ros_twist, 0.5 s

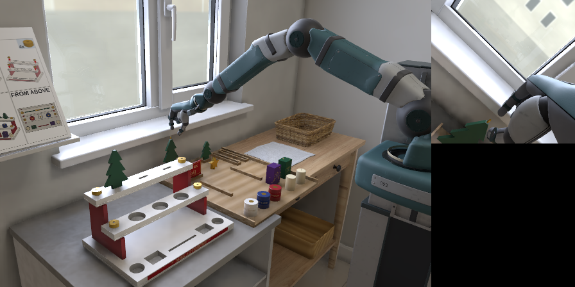R 100 -779 1005, 1 -29 -96, 4 -96 29, 13, tips 15 27 124, 15 67 126, 6 43 74. Base. Camera 965 202 1439, -69 -63 -35, -68 73 3

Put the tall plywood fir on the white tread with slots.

twist: {linear: {x: 0.000, y: -0.052, z: -0.067}, angular: {x: 0.03, y: 0.00, z: 0.00}}
gripper: {position: 0.012}
thumb: {thumb_x: 0.000, thumb_y: 0.000, thumb_z: 0.000}
index: {index_x: 0.000, index_y: 0.000, index_z: 0.000}
middle: {middle_x: 0.000, middle_y: 0.000, middle_z: 0.000}
cmd_vel: {linear: {x: 0.000, y: 0.000}, angular: {z: 0.000}}
